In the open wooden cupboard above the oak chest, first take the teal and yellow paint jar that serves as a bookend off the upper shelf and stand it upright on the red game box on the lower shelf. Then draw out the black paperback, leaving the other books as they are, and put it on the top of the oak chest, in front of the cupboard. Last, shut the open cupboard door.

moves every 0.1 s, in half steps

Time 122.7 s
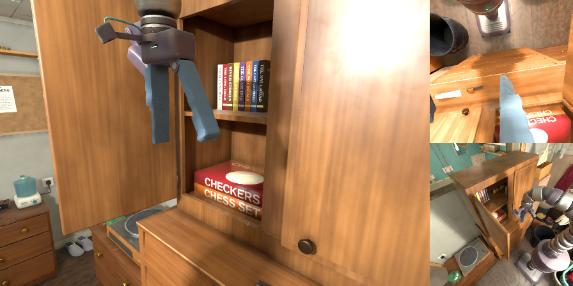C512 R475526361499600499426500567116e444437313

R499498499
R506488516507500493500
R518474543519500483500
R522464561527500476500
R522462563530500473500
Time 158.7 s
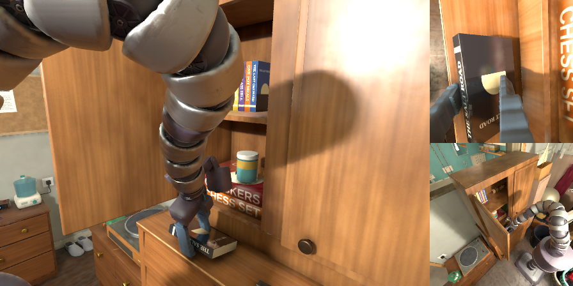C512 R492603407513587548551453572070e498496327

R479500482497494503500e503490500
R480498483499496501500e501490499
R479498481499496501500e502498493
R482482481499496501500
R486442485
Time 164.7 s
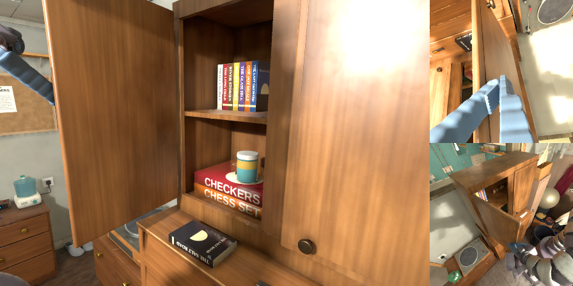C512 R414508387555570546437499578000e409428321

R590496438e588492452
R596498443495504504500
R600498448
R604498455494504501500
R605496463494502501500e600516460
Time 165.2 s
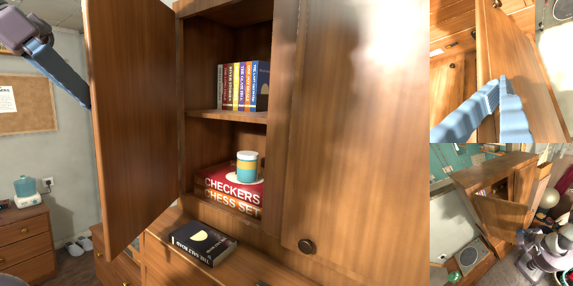C512 R440509374554572544437499578000e435428306

R603496472e597522460
R599496481497502500500e580524459
R589496486497504500500
R585496493
R583496499
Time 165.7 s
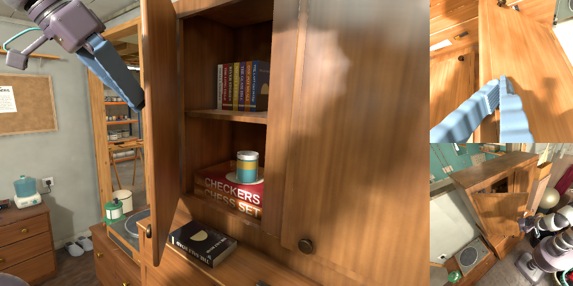C512 R466509370553574541438500579000e455434294

R578496503501500498500
R578496507
R580496511504498498500e514516468
R586496519505498497500e514516475
R594494525504496495500e515512484
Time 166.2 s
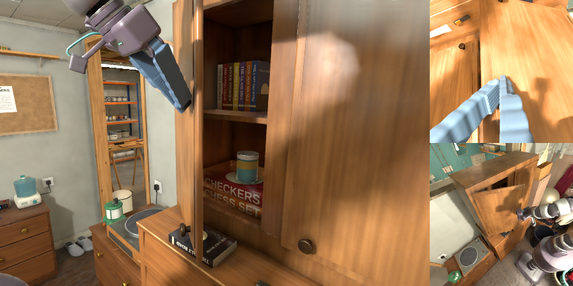C512 R488509374554572543437500578000e460438286

R597496535504494495500e517508498
R597496543507494495500e522506511
R591496547507494495500e527506520
R579496546505494494500e527506527
R566494543505496494500e523504528
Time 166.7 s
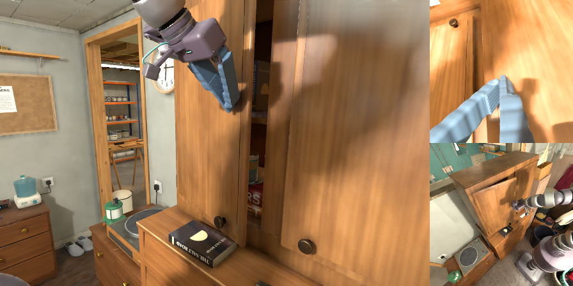C512 R513509386554570547434501575000e468440290

R553494539507496495500e523504528
R541494535
R533496529504498496500
R526496528
R523494526503498497500
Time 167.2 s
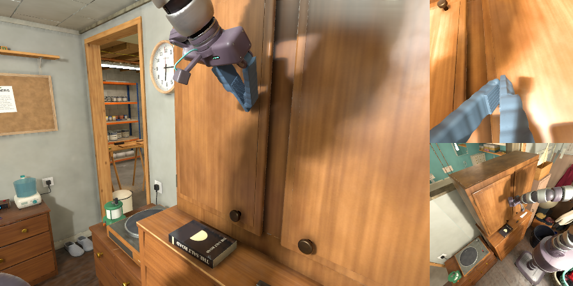C512 R524509395554568550432500573000e473441298

R516494518503498497500
hold
hold
R484490482501500499540
R463484460501500499540e481498455
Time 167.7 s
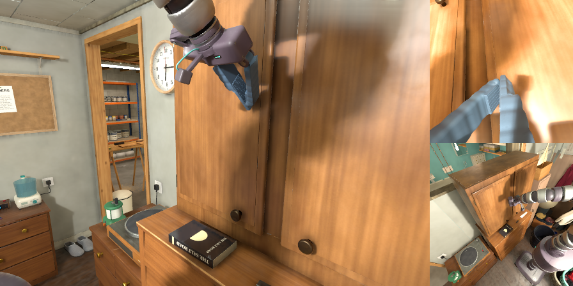C512 R523508393554567551432500573001e473440297

R451480447500500500540e479500446
R452478446499500501540e478500444
R452482449500500503540e480502448
R452482452500500503540e480502451
R453482450499500501540e482504451
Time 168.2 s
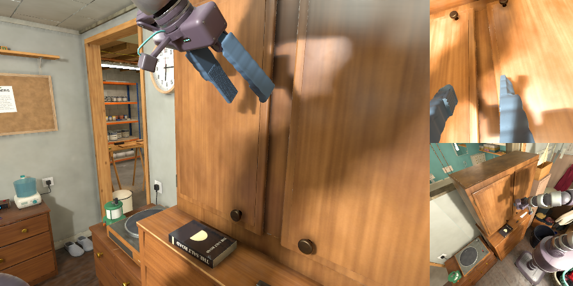C512 R510503379555566552431500573093e466440282

R455482452499500501534e482504454
R470490471e493504475
hold
hold
R499500501
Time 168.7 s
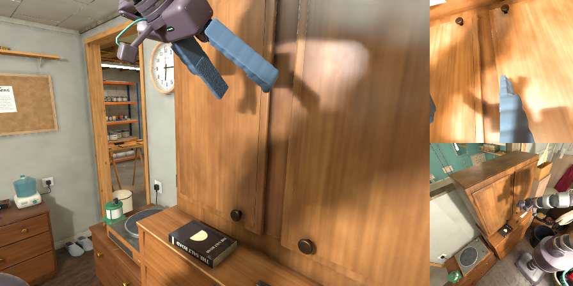C512 R505501374554566551431500573116e463441275

hold
hold
hold
hold
hold
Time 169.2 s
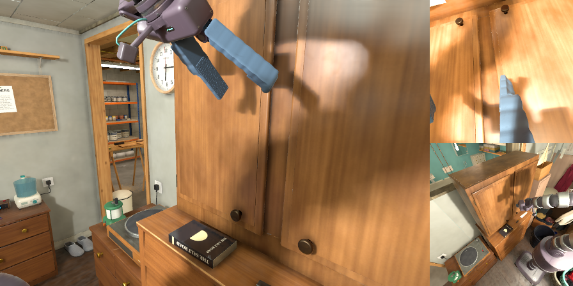C512 R505501374554567551431500573116e463441275

hold
hold
hold
hold
hold
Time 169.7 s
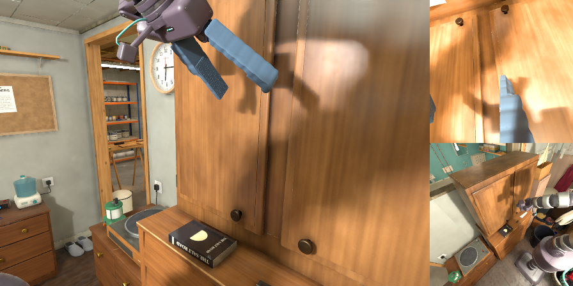C512 R505501374554567551431500573116e463441275

hold
hold
hold
hold
hold
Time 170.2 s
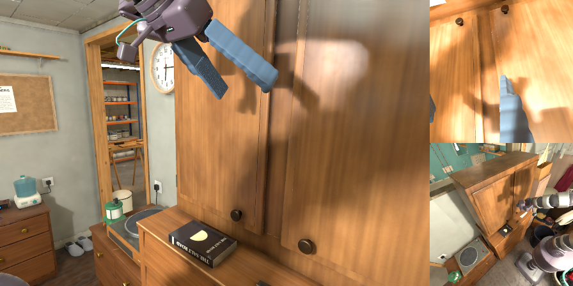C512 R505501374554567551431500573116e463441275

done
